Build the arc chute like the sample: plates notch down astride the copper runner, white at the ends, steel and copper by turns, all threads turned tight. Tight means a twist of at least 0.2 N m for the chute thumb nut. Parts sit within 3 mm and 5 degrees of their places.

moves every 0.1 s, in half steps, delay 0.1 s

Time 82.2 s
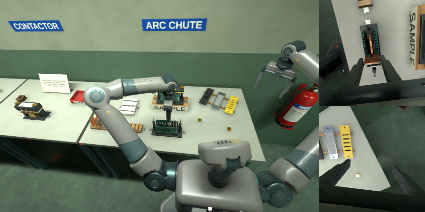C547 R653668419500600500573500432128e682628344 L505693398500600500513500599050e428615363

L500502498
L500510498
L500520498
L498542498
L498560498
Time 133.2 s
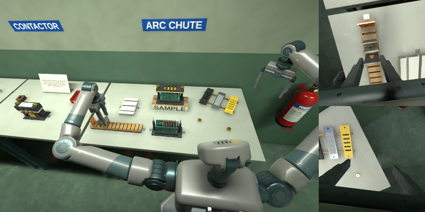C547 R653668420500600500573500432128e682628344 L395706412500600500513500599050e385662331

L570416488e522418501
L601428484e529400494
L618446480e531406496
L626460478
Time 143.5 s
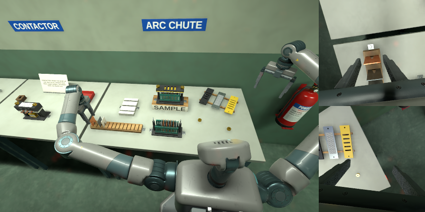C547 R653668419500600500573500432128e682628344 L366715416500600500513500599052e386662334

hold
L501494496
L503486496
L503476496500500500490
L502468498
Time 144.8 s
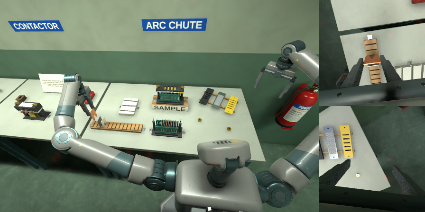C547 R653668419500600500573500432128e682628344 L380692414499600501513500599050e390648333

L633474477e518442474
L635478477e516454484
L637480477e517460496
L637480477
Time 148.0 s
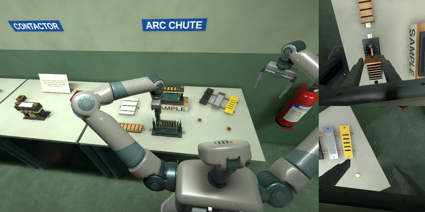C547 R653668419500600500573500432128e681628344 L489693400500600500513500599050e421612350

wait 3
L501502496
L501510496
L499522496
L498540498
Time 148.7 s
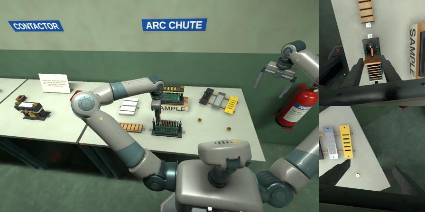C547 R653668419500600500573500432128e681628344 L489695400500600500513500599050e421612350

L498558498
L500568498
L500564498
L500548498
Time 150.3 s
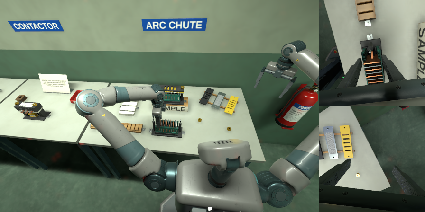C547 R653668420500600500573500432128e681628344 L488708400499600500513500599066e421615355

L426470508
L391484513
L374494516
L368500516
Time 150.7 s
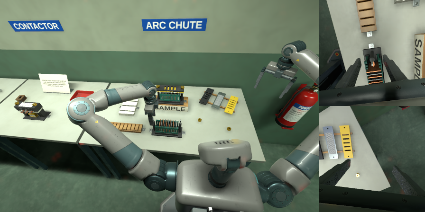C547 R653668419500600500573500432128e682628344 L472704402500600500513500599066e409623347

L366500517502500500500
L366500515
L366498515
L366500517e452574469
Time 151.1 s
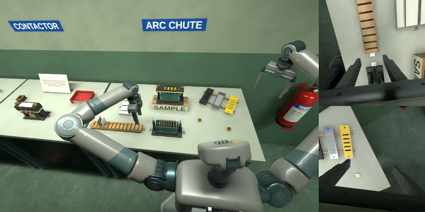C547 R653668419500600500573500432128e681628344 L449704405501600500513499599066e396637337

L366500517e459572474
L366500517e467566479
L366498517e474558482
L366498517e480550485
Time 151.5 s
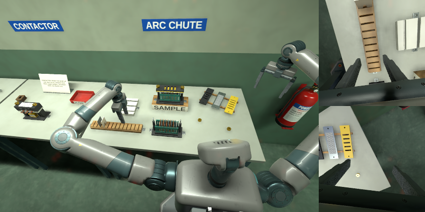C547 R653668420500600500573500432128e682628344 L425704408501600500513500599066e389651332

L366498515e485540490
L366498515e490530497
L368496516e494518497
L370496516e499506506
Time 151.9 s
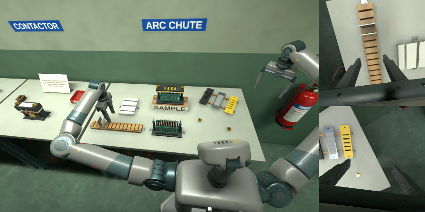C547 R653668419500600500573500432128e682628344 L402704411501600500513500599066e386658330

L379498515e503496510
L397508512e504494515
L422516509e503498510
L453522505e501506508
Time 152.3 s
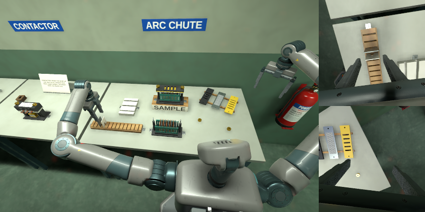C547 R653668420500600500573500432128e682628344 L383706414501600500513500599066e386659331

L480522501
L496514499
hold
L500498498
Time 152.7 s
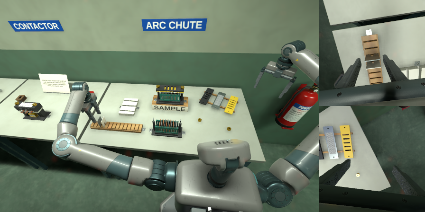C547 R653668420500600500573500432128e681628344 L380709414500600500513500599066e386661331

hold
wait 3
L505496497
hold
hold
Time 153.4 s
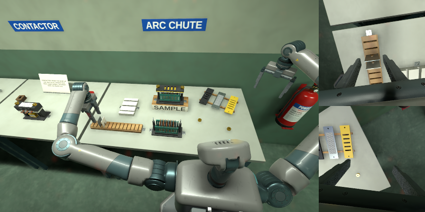C547 R653668420500600500573500432128e681628344 L380709414500600500513500599066e386661331

hold
L501510496
L501524496
L502532498
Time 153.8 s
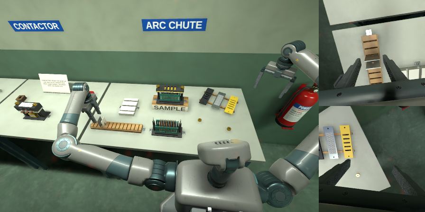C547 R653668419500600500573500432128e681628344 L380711414500600500513500599066e385662331

L502528498
hold
hold
hold
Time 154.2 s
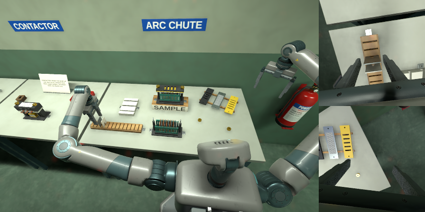C547 R653668420500600500573500432128e681628344 L380715414500600500513500599066e385665330

L503498496500500500477
hold
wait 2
L500496498
L500488498500500500490
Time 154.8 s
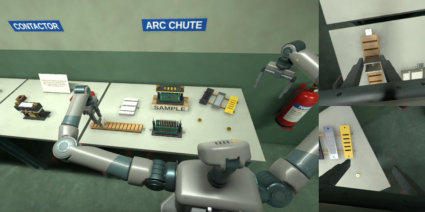C547 R653668419500600500573500432128e681628344 L380715414500600500513500599050e385665330

L501478496
L503468496
L503462496
L505450497
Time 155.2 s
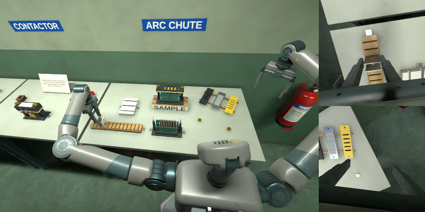C547 R653668420500600500573500432128e681628344 L380712414500600500513500599050e385662331

L508434497
L523410495
L542394492e525420508
L571396486e531404494
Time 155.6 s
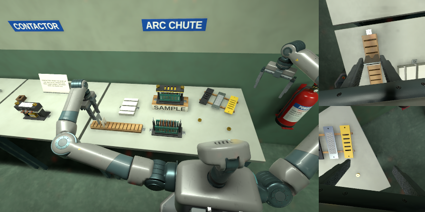C547 R653668420500600500573500432128e681628344 L382700414500600500513500599050e388652331

L595412483e534404489
L616440480e528426488
L626462478e523446493
L630476478
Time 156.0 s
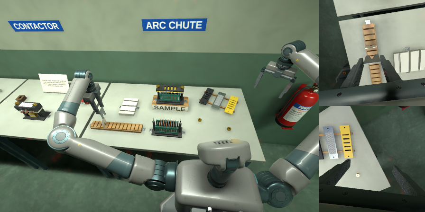C547 R653668419500600500573500432128e682628344 L399686412499600500513500599050e393638329

L634482479
L635482477
L637484477
L637482477
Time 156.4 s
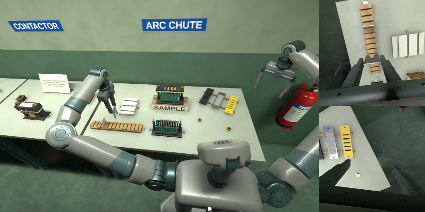C547 R653668420500600500573500432128e681628344 L422682408499600500513500599050e397630329

L636482479
L634482479
L634484479e548446529
L634484479e554448534
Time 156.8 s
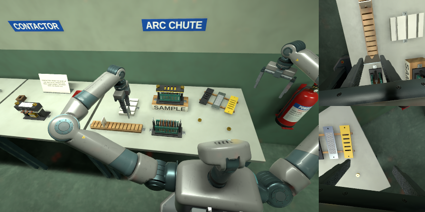C547 R653668420500600500573500432128e681628344 L446680405499600500513500599050e405620332

L636484479
L636484479
L634492479e560460547
L618518480e545482555
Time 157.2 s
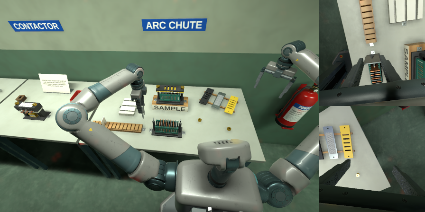C547 R653668420500600500573500432128e681628344 L470677402499600500513500599050e417610338

L597550486e530500561
L562570491e517510551
L531574494
L511560495
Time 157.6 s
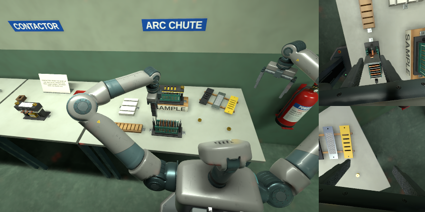C547 R653668420500600500573500432128e682628344 L485686400499600500513500599050e421610346

L503542496
L500520498
hold
hold
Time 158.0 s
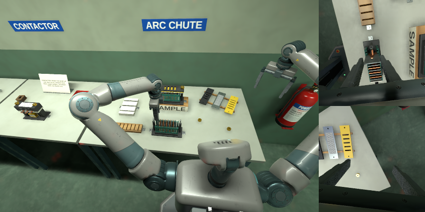C547 R653668419500600500573500432128e682628344 L486693400500600500513500599050e420612348

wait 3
L498500500
hold
hold
L498498498
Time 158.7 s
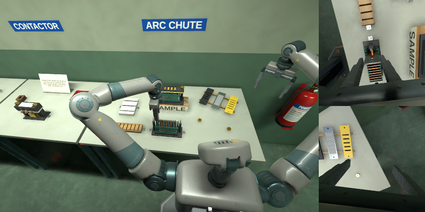C547 R653668419500600500573500432128e682628344 L486693400500600500513500599050e420612348

L498498498
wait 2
L500500498
L500502498
L500510498
L498520498
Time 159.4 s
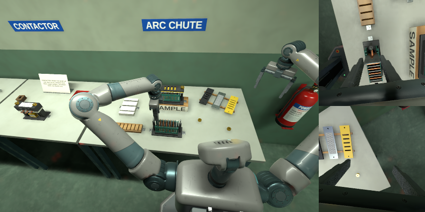C547 R653668419500600500573500432128e682628344 L486694400500600500513500599050e420612348

L498542498
L498558498
L500568498
L500564498
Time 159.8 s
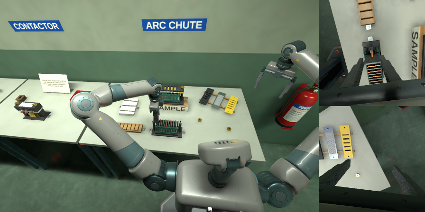C547 R653668419500600500573500432128e682628344 L486702400500600500513500599050e419614351

L501548496
L499530496
hold
hold
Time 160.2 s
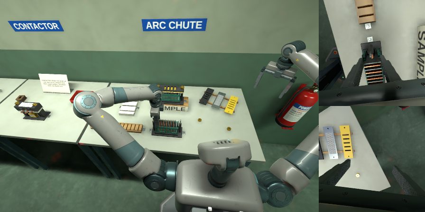C547 R653668420500600500573500432128e682628344 L486710400500600500513500599050e419616354

hold
hold
L500500498500500502510
hold
L500500498500500500500
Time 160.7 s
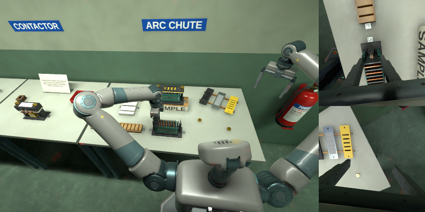C547 R653668419500600500573500432128e682628344 L486710400499600500513500599060e419616354

hold
L498490498
L498472498
L480462501500500500506
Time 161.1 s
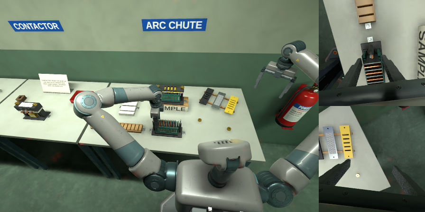C547 R653668420500600500573500432128e682628344 L486710400500600500513500599060e419616353

L443466506
L405478513
L378490517
L366496517
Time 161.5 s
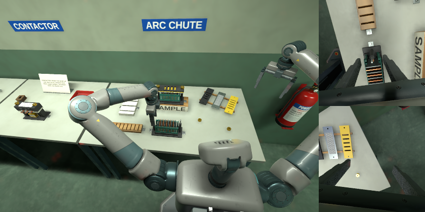C547 R653668419500600500573500432128e682628344 L475704402500600500513500599066e409622346

L364500517
L365500515
L365500515
L364498517
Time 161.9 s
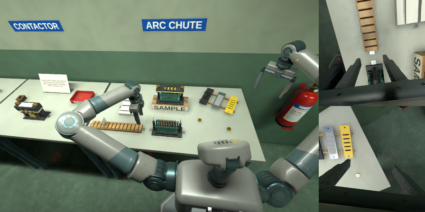C547 R653668419500600500573500432128e682628344 L451704405501600500513500599066e396636337

L364498519
L364498517
L364498517
L364498517
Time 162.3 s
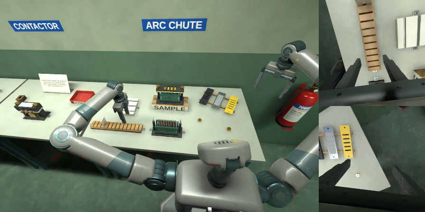C547 R653668419500600500573500432128e682628344 L427704408501600500513500599066e389649331

L364498517
L366498517
L370498516
L383502514
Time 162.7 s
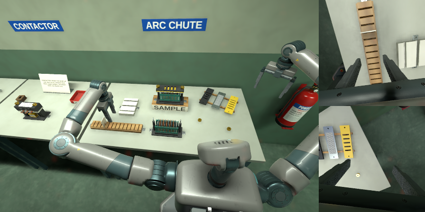C547 R653668419500600500573500432128e682628344 L404704411501600500513500599066e387655329

L406510511
L434520507
L465524503
L488520500
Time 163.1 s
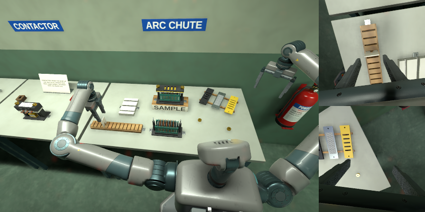C547 R653668420500600500573500432128e682628344 L388707413501600500513500599066e386658330

hold
hold
hold
hold
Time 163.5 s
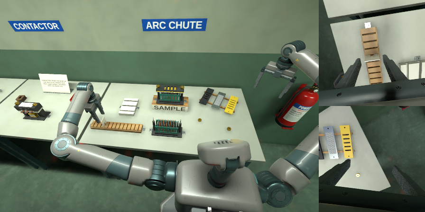C547 R653668419500600500573500432128e682628344 L387709413500600500513500599066e386659330

hold
hold
L503496496
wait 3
L503512496
L503526496e495524505
L503532496
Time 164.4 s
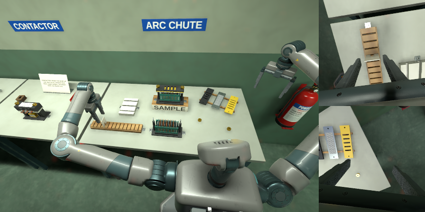C547 R653668419500600500573500432128e681628344 L387710413500600500513500599066e385661330

L502528498
L502516498
hold
hold
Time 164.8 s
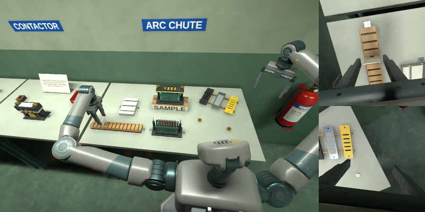C547 R653668420500600500573500432128e681628344 L387715413500600500513500599066e385664330

L501496496500500500477
hold
hold
hold
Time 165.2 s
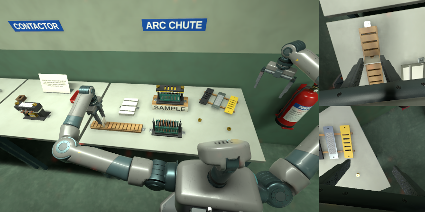C547 R653668419500600500573500432128e681628344 L387715413500600500513500599050e385664330

L503496496
L503488496
L503478496500500500490
L502468498
L503462496
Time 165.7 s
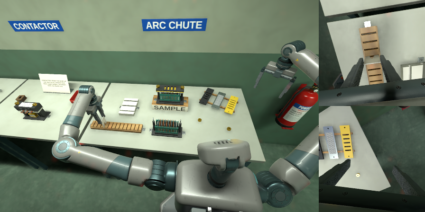C547 R653668420500600500573500432128e681628344 L387713413500600500513500599050e385662330

L505450497
L513436496
L538422491
L571418486
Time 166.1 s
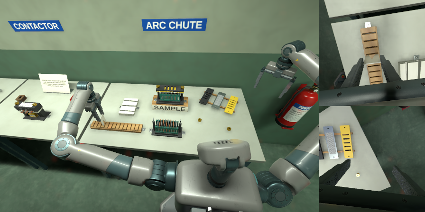C547 R653668420500600500573500432128e681628344 L388704413500600500513500599050e387655330

L600430482
L618446480
L628460480
L630464478
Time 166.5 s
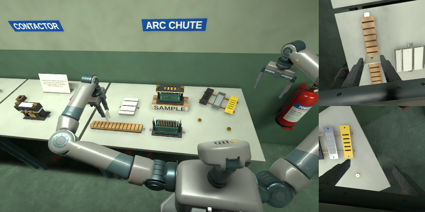C547 R653668419500600500573500432128e681628344 L405693411499600500513500599050e390646330

L632466478
L632464478
L632466478
L632464478
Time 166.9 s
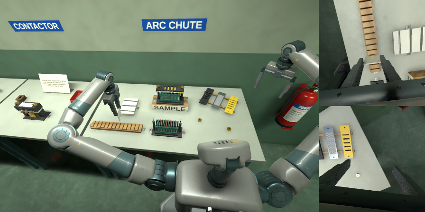C547 R653668419500600500573500432128e681628344 L428687408499600500513500599050e396634332

L632466478
L632466478
L632466478
L632466478
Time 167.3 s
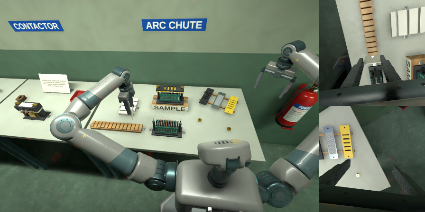C547 R653668419500600500573500432128e681628344 L452681404499600500513500599050e406621335

L632468478
L628478480
L610512481
L587550486e527498550
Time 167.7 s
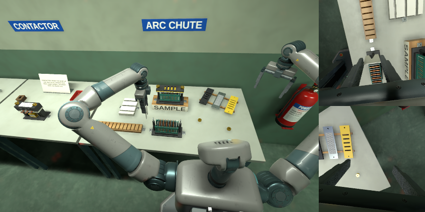C547 R653668419500600500573500432128e681628344 L474677401499600500513500599050e418609340

L552574491e501526553
L523578497
L504562499
L498544498
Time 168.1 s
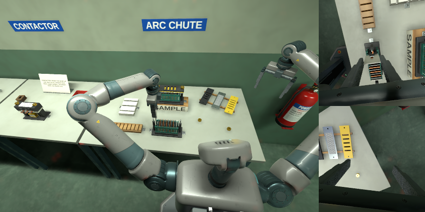C547 R653668420500600500573500432128e681628344 L483689400499600500513500599050e418613347

hold
L500508498
hold
hold
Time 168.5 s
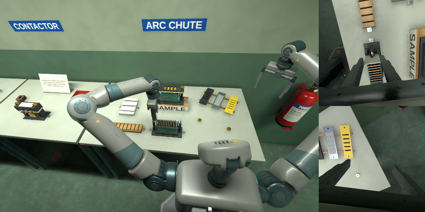C547 R653668419500600500573500432128e681628344 L483693400500600500513500599050e417614347

hold
hold
hold
L498498498
hold
L498500498
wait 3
L500500500
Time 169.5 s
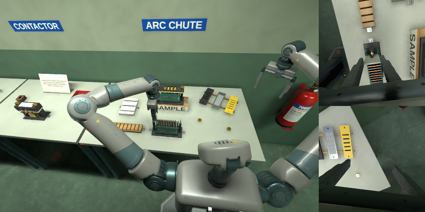C547 R653668419500600500573500432128e681628344 L483693400500600500513500599050e417614347

L500502500
L500510500
L500516498
L498514498
hold
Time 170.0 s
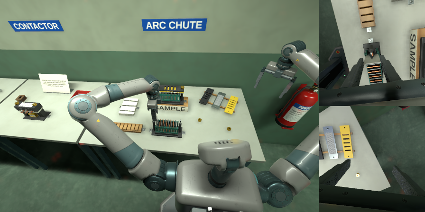C547 R653668419500600500573500432128e681628344 L483695400500600500513500599050e417615348

hold
hold
L500526498502500502500
L500552498
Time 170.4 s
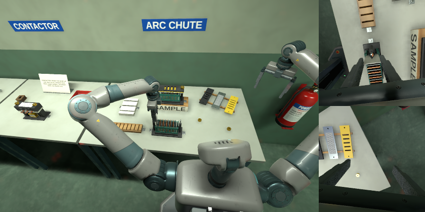C547 R653668419500600500573500432128e681628344 L483696400500600500513500599050e417615349

L501568496
L498566498
L498548498
L498530498
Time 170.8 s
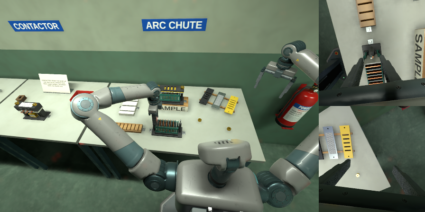C547 R653668420500600500573500432128e681628344 L483708400499600500513500599050e417618353

hold
hold
L500500498
hold
